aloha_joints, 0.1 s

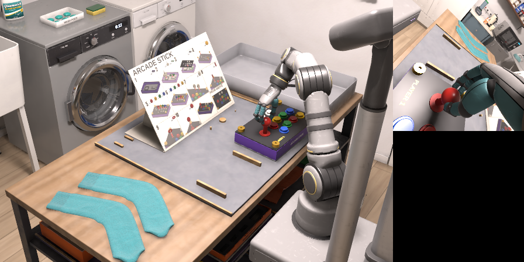R joints 31 25 -21 87 39 93 -131, 376 -219 120, 0 0 -100, 30 95 0, 27, tips 13 18 105, 18 58 106, 3 57 105. Torso joints 500. Base. Camera -305 1063 1023, 50 -66 -55, -79 -61 1
[0.542, 0.442, -0.371, 1.513, 0.672, 1.631, -2.279, 0.34, 0.013, 0.018, 0.105, 0.018, 0.058, 0.106, 0.003, 0.057, 0.105, 0.500, 0.000, 0.000, 0.000]

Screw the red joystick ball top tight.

[0.542, 0.442, -0.371, 1.514, 0.673, 1.629, -2.278, 0.12, 0.015, 0.043, 0.097, 0.018, 0.043, 0.100, 0.003, 0.051, 0.103, 0.499, 0.000, 0.000, 0.000]
